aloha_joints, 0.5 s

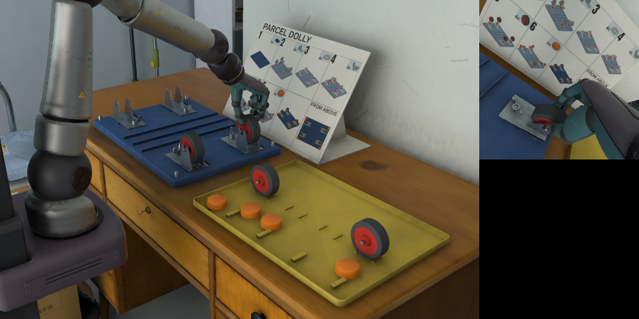R joints -24 18 -16 102 -5 23 16, 580 94 105, 1 0 -100, 100 -1 1, 20, tips 15 29 124, 23 64 126, 5 64 125, -10 43 56, -22 42 51. Torso joints 523. Base. Camera -258 -977 661, 54 71 -44, 80 -60 0
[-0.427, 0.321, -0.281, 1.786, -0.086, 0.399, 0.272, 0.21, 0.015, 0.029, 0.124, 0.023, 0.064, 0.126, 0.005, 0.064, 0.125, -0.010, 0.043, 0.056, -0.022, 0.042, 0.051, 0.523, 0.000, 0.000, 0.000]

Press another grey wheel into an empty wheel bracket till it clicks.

[-0.422, 0.350, -0.279, 1.803, -0.083, 0.357, 0.273, 0.05, 0.019, 0.055, 0.115, 0.022, 0.049, 0.121, 0.005, 0.053, 0.121, -0.011, 0.042, 0.056, -0.021, 0.041, 0.052, 0.523, 0.000, 0.000, 0.000]
